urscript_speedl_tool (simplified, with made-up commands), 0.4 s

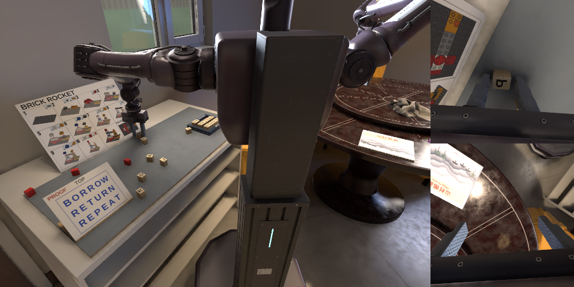R 602 303 967, 0 100 0, -100 0 -3, 110. L -384 545 957, 0 100 0, 99 0 -14, 38. Base. Camera 582, -1 53 85, 100 1 0

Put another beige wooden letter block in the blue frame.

right: speedl(in_tool([0.000, 0.000, 0.000, 0.00, 0.00, 0.00]), a=5)
right: rq_move(0)
left: speedl(in_tool([0.000, 0.001, 0.001, 0.00, -0.01, 0.00]), a=5)
left: rq_move(249)
set_base([0.000, 0.000, 0.000])
